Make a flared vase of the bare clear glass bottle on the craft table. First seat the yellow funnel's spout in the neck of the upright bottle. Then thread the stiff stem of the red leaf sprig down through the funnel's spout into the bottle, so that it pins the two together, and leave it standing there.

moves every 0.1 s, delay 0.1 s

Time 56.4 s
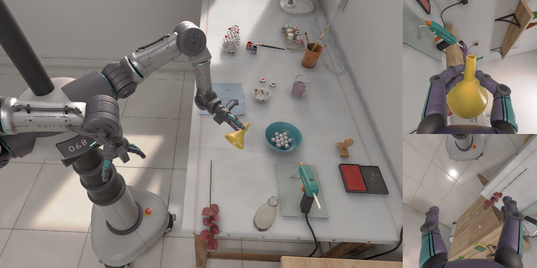C552 R456634332500600500573500568083t500450596i508549597m492549597e401583323 L534668385568502427481404480013t500512596i508488597m492488597e491614428

L509483463472507530500
L509485463473507531500
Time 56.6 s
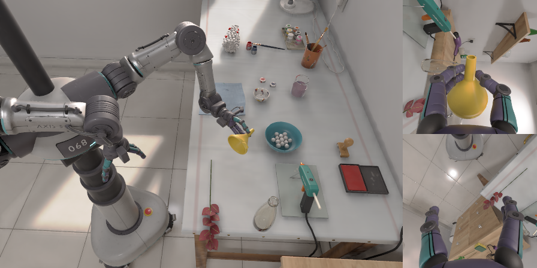C552 R456634332500600500573500568083t500450596i508549597m492549597e401583323 L536663377564500423503400502013t500512596i508488597m492488597e491614428

L509487462474508532500
L509489463475508533500
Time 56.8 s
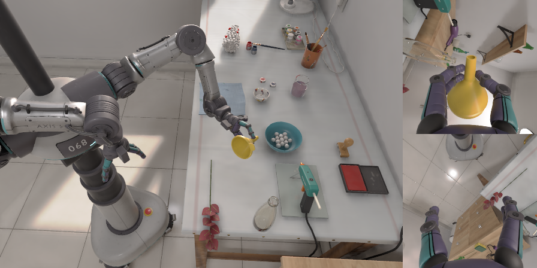C552 R456634332500600500573500568083t500450596i508549597m492549597e401583323 L538660369560498420525406521013t500512596i508488597m492488597e491616428

L509491463476508534500
L509492463477509534500
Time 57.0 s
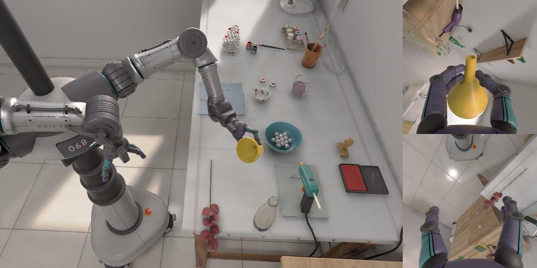C552 R456634332500600500573500568083t500450596i508549597m492549597e401583323 L540658361556497417548420535013t500512596i508488597m492488597e493619427

L509494462478509534500
L509496462479509535500
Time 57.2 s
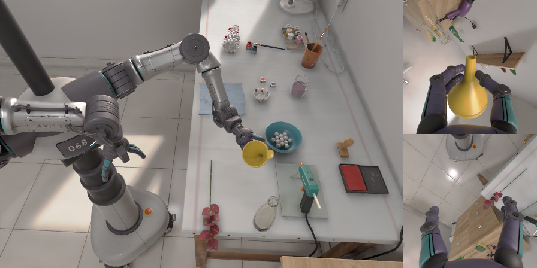C552 R456634332500600500573500568083t500450596i508549597m492549597e401583323 L542656353551495414568441544013t500512596i508488597m492488597e495621423

L508499463481509532500
L508502465484508527500
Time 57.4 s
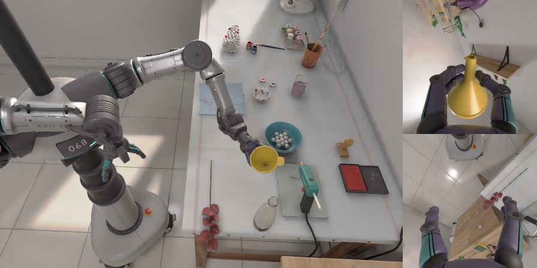C552 R456634332500600500573500568083t500450596i508549597m492549597e401583323 L544655345547494412583468546013t500512596i508488597m492488597e497622415

L507506468490505518500
L506509472495502509500
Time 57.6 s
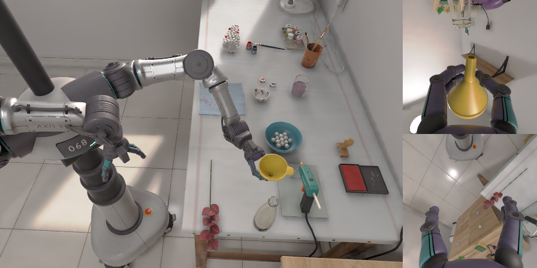C552 R456634332500600500573500568083t500450596i508549597m492549597e401583323 L546656337543492410590491543013t500512596i508488597m492488597e499624408

L505509479
L503507486
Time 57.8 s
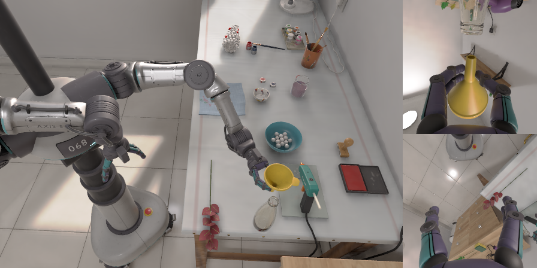C552 R456634332500600500573500568083t500450596i508549597m492549597e401583323 L547658331541491409591499542013t500512596i508488597m492488597e499627401

L501504493
hold
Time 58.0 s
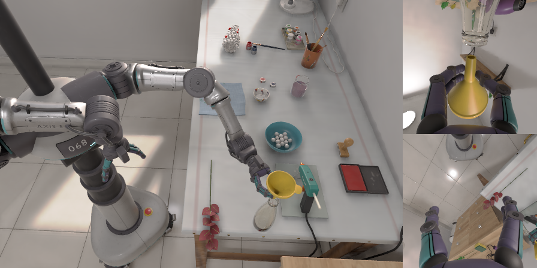C552 R456634332500600500573500568083t500450596i508549597m492549597e401583323 L548659328542491409591500542013t500512596i508488597m492488597e499629397

hold
hold
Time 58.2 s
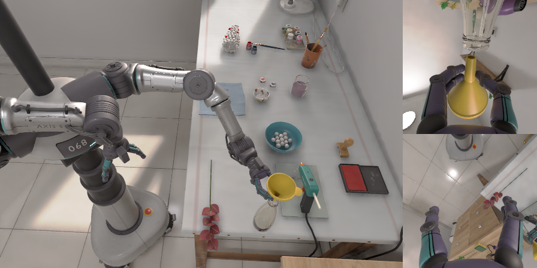C552 R456634332500600500573500568083t500450596i508549597m492549597e401583323 L548660327542491409591500542013t500512596i508488597m492488597e499629397

L501501500499500500500
L502502500498500499500
L502505500m500510496
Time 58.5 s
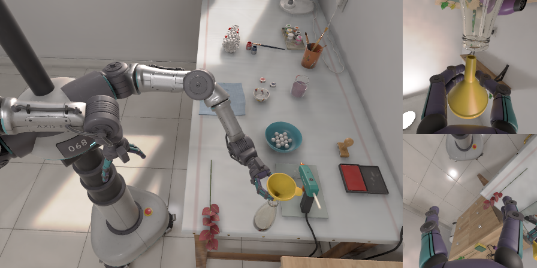C552 R456634332500600500573500568083t500450596i508549597m492549597e401583323 L549660327542491410591500542013t500512596i508488597m492488597e499630396

L502507500499500499500
L501509500499500499500
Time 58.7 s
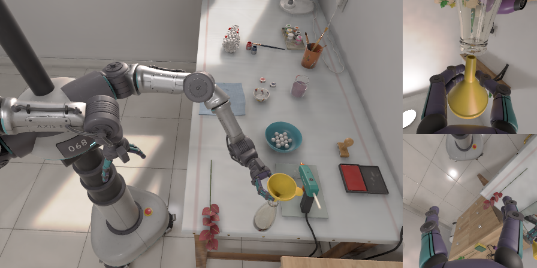C552 R456634332500600500573500568083t500450596i508549597m492549597e401583323 L549661327542489410591500542013t500512596i508488597m492488597e499631396

L500509500
L500507500
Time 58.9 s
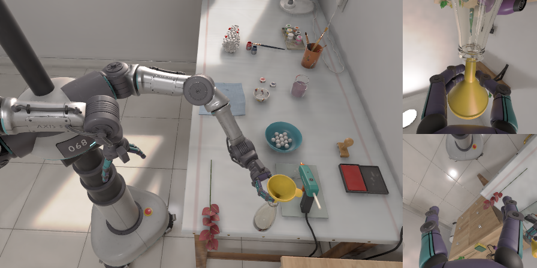C552 R456634332500600500573500568083t500450596i508549597m492549597e401583323 L549663327541488410591499542013t500512596i508488597m492488597e499633395

L500505500
hold
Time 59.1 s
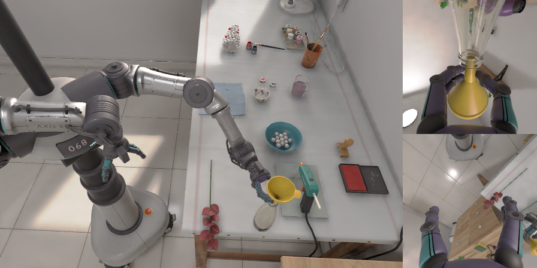C552 R456634332500600500573500568083t500450596i508549597m492549597e401583323 L549665327541488410591499542013t500512596i508488597m492488597e499635394

hold
hold
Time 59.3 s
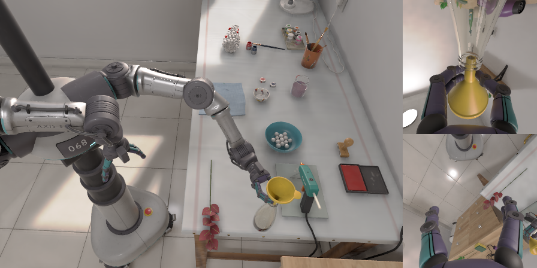C552 R456634332500600500573500568083t500450596i508549597m492549597e401583323 L549665327541488410591499542013t500512596i508488597m492488597e499635394

L499500500t500495498i500505498m500505498
L499501500t500499500i500501500m500501500
L500501500t500501500i500499500m500499500
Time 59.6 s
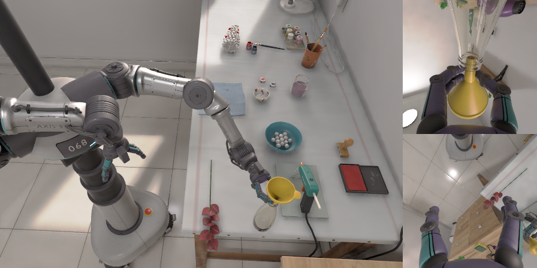C552 R456634332500600500573500568083t500450596i508549597m492549597e401583323 L549665327541488410591499542013t500513596i508488597m492488597e499635394

L500501500i500499500
L500501500t500501500i500499500m500499500
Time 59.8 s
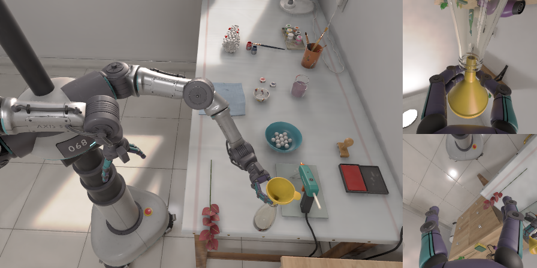C552 R456634332500600500573500568083t500450596i508549597m492549597e401583323 L549666327541488410591499542015t500514596i508488597m492487597e499635393

L500501500i500499500m500499500
L500501500t500505500i500495500m500495500
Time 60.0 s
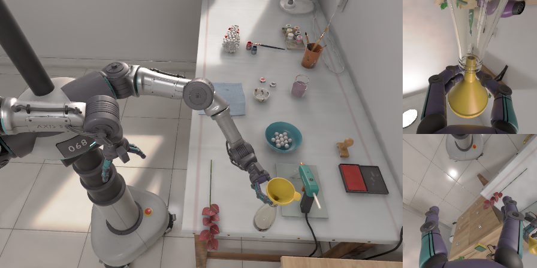C552 R456634332500600500573500568083t500450596i508549597m492549597e401583323 L549666327541488410591499542017t500514596i508487597m492486597e499636393

L500501500t500508500i500491500m500492500
L500501500t500510500i500486500m500490500
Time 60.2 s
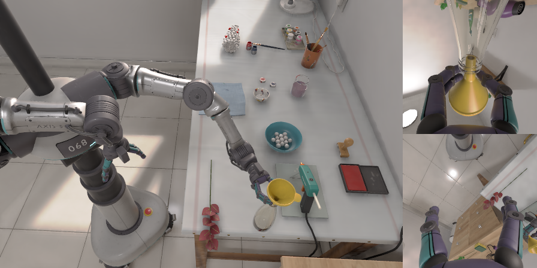C552 R456634332500600500573500568083t500450596i508549597m492549597e401583323 L549666327541488410591499542019t500516596i508486597m492485597e499636393

L499502500t500511500i500482499m500489500
L499502501t500512500i500480498m500488500
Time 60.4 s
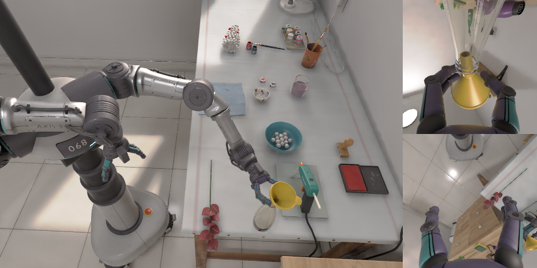C552 R456634332500600500573500568083t500450596i508549597m492549597e401583323 L550666327541488410591499542030t500521596i508480597m492480597e499636393

L499502503i500483497
L497501507i500495499m500495499
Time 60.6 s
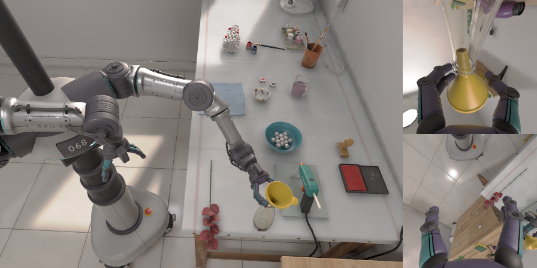C552 R456634332500600500573500568083t500450596i508549597m492549597e401583323 L549667327541488410591499542042t500526596i508472597m492475597e499636393

L494500513i500503501
L491500520i500506502
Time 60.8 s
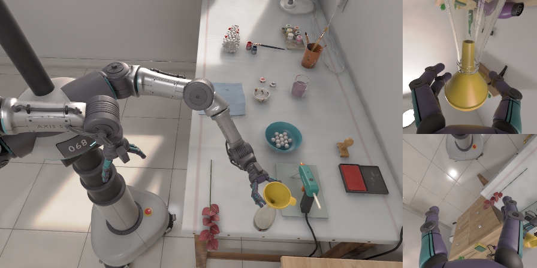C552 R456634332500600500573500568083t500450596i508549597m492549597e401583323 L549667328542488410591499542056t500533596i508461595m492469597e499636394

Re500500501 L489500524i500505501e502489521
L490499520
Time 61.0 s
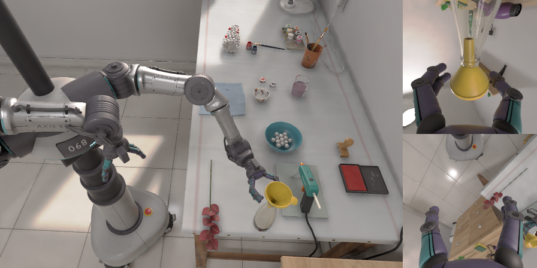C552 R456634332500600500573500568083t500450596i508549597m492549597e401583323 L547667332542488410591499542055t500533596i508465596m492468597e499634399

L493499514
L496500507
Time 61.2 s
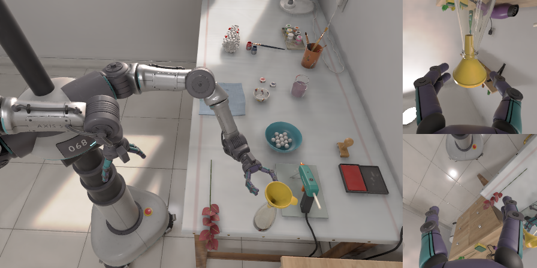C552 R456634332500600500573500568083t500450596i508549597m492549597e401583324 L545667337542488410591499542054t500533596i508467597m492468596e500632403

hold
hold
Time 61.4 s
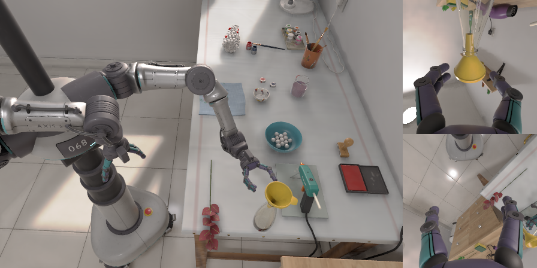C552 R456634332500600500573500568083t500450596i508549597m492549597e401583324 L544667339542488410591499542054t500533596i508467596m492468596e500631404

L500499500
hold
Lt500502500i500498501m500497501
Lt500508501i500493501m500492501
Lt500513501i500487501m500487501
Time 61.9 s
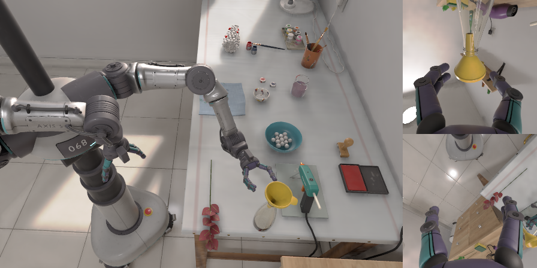C552 R456634332500600500573500568083t500450596i508549597m492549597e401583324 L544667339541488410591499542055t500534596i508467597m492467597e500631404

Lt500513500i500486500m500486500
Lt500509499m500490499
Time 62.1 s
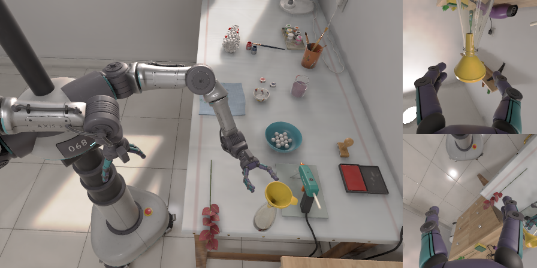C552 R456634332500600500573500568083t500450596i508549597m492549597e401583324 L544667339541488410591499542069t500541597i508460598m492460598e500631404

Li500496499
Lt500502499
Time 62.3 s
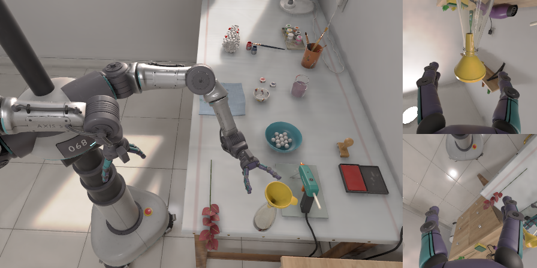C552 R456634332500600500573500568083t500450596i508549597m492549597e401583324 L544667339541488410591499542083t500548597i508451597m492452597e500631404

hold
hold
L500500500
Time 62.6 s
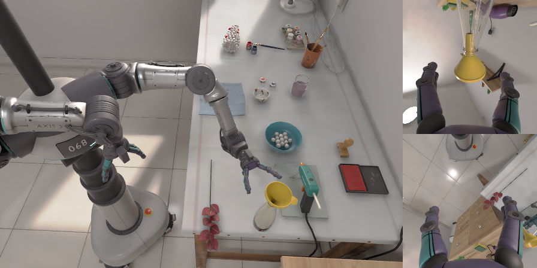C552 R456634332500600500573500568083t500450596i508549597m492549597e401583324 L544667339541488410591499542083t500549596i508451597m492451597e500631404

Le500504507
L499500500501500500500t500499500i500501500m500502500
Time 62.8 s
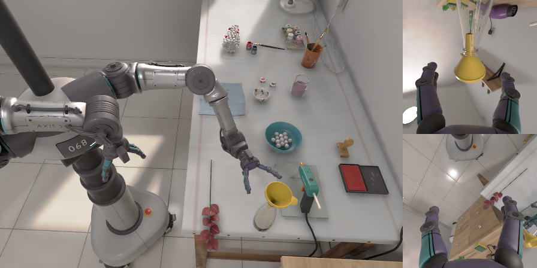C552 R456634332500600500573500568083t500450596i508549597m492549597e401583324 L544667339541488410591499542083t500550596i508451597m492451597e500631404

L496502502505501501500t500495500i500505500m500505500e499498511
L490505502512503502500t500492499i500508499m500508499e499493514
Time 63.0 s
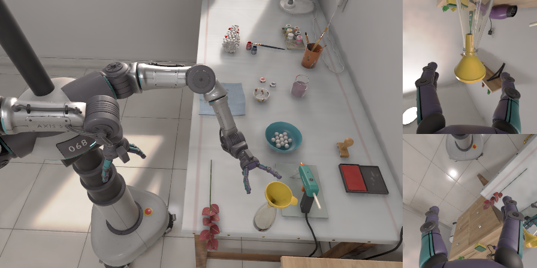C552 R456634332500600500573500568083t500450596i508549597m492549597e401583324 L544668339541490410591499542083t500549596i508452597m492452597e500633406

L482509502522504504500t500490496i500510496m500510496e497482518
L475513504530506506500t500489492i500510492m500510492e496475516
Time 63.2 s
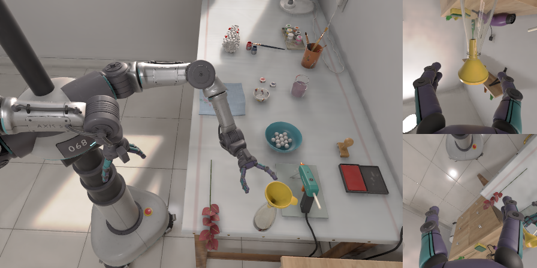C552 R456634332500600500573500568083t500450596i508549597m492549597e401583324 L541669339539501408592496539074t500543596i508458597m492458597e499631409

L471515505535508507500t500491491i500511490m500511490
L469517504537508507500t500491491i500510491m500510491
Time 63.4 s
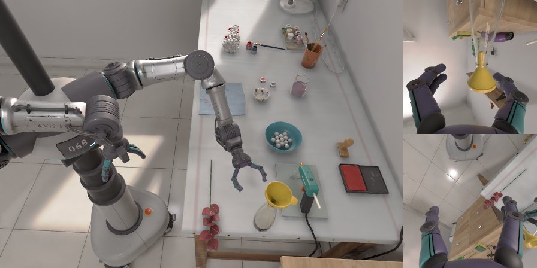C552 R456634332500600500573500568083t500450596i508549597m492549597e401583324 L537672340536518408593493535063t500538593i508463594m492463594e498626413

L469517504537507507500t500491494i500510494m500510494
L469517504537508507500t500491497i500510497m500510497
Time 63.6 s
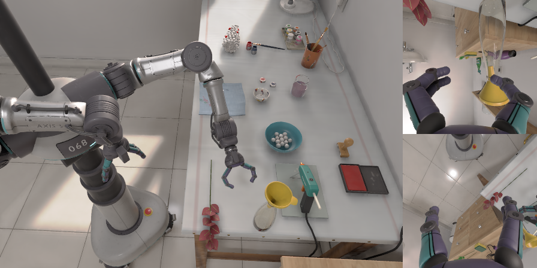C552 R456634332500600500573500568083t500450596i508549597m492549597e401583324 L530676341529544415596490527050t500532587i508470587m492470587e497620413

L471518503537508507500t500491499i500511499m500510499
L472521503536507507500t500491500i500511500m500511500
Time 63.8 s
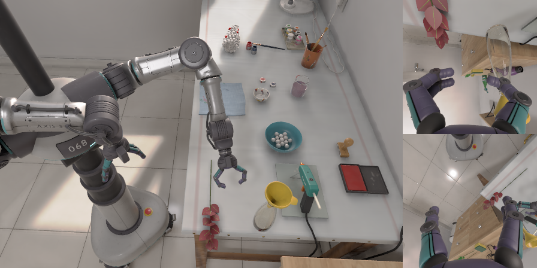C552 R456634332500600500573500568083t500450596i508549597m492549597e401583324 L522681342520571433598489517037t500525584i508477585m492477585e496615410

L476525502533506507500t500495500i500505500m500505500
L480529501531506506500t500494500i500504500m500505500
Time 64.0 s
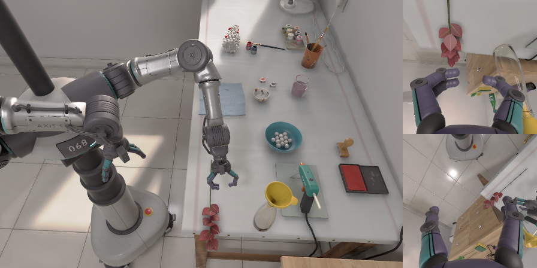C552 R456634332500600500573500568083t500450596i508549597m492549597e401583324 L516686343513587453599491509025t500520584i508484585m492483585e496613405

L484532501529506506500t500499500i500501500m500501500
L487532501527505506500t500501499i500504499m500504499
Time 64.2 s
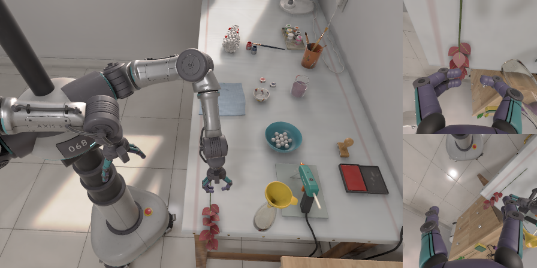C552 R456634332500600500573500568083t500450596i508549597m492549597e401583324 L512693343507596473600494503021t500517584i508485585m492485585e496614397

L489525500520504504500t500501500i500501500m500501500
L492517500514503503500t500497500i500501500
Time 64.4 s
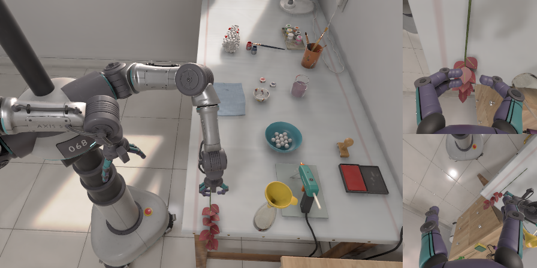C552 R456634332500600500573500568083t500450596i508549597m492549597e401583324 L510699344502600491600498499020t500518584i508486584m492487584e496618389

L496509500t500498500i500501500m500501500
L499503500502501500500t500495498i500503499m500503499
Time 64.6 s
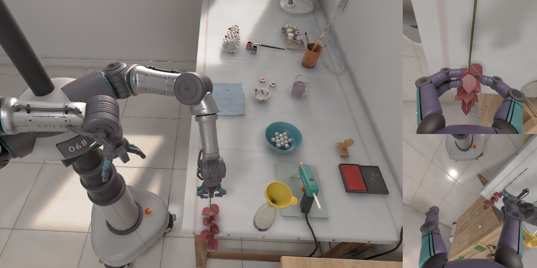C552 R456634332500600500573500568083t500450596i508549597m492549597e401583324 L508702344500600499600500497019t500517584i508487584m492487585e495621384

Lt500498500i500500501m500500501
L500499500500500500500m500499500
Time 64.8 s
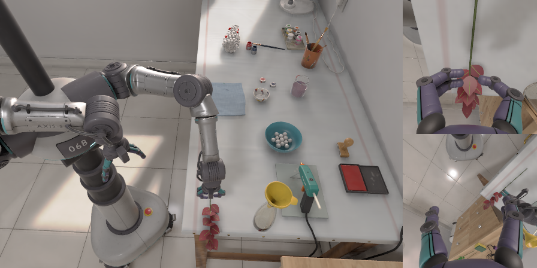C552 R456634332500600500573500568083t500450596i508549597m492549597e401583324 L508703344500600500600500496015t500515583i508488584m492488584e495622383

Li500498501
L500500501i500499500m500499500
L500505501
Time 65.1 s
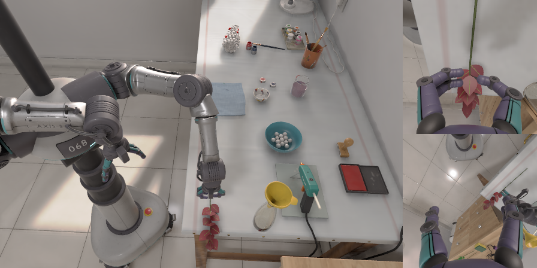C552 R456634332500600500573500568083t500450596i508549597m492549597e401583324 L508703344500600500600500496016t500514584i508487585m492487584e495622383

L500511502
L501518502
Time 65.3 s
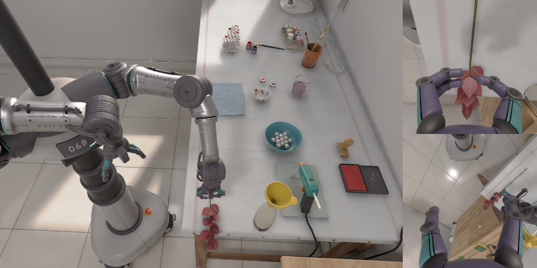C552 R456634332500600500573500568083t500450596i508549597m492549597e401583324 L508704344500600500600500496016t500514584i508487585m492487585e495623383

L501523503
L500522502
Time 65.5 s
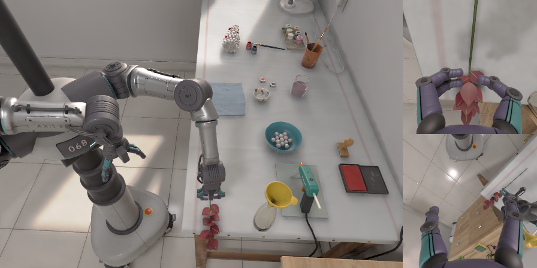C552 R456634332500600500573500568083t500450596i508549597m492549597e401583324 L508708345500600500600500496016t500514584i508487585m492487585e495625382

L500518501
L500511500
